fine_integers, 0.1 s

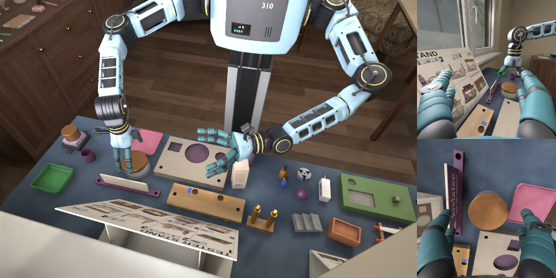R 548 -338 103, 0 0 -100, -99 -17 0, 112, tips 19 -66 131, 19 66 131, -19 66 131, -19 -66 131. L 566 -61 226, 42 -91 0, -91 -42 0, 112, tips 19 66 131, 19 -66 131, -19 -66 131, -19 66 131. Base. Camera 967 46 792, -61 -15 -77, -23 97 0
54801,-33769,10303,-23995,20249,-28,11170,1858,-6604,13108,1857,6588,13114,-1857,6590,13113,-1857,-6604,13107,56555,-6101,22580,15235,-9698,15236,11170,1856,6606,13106,1857,-6612,13102,-1857,-6612,13102,-1857,6607,13105,0,0,0

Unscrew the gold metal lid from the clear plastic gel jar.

54715,-33746,9111,-23998,20247,-28,10595,1858,-6105,13108,1857,6088,13114,-1857,6090,13113,-1857,-6104,13107,56550,-6114,22563,15236,-9699,15236,11170,1856,6612,13103,1857,-6616,13100,-1857,-6616,13100,-1857,6616,13100,-9,0,1
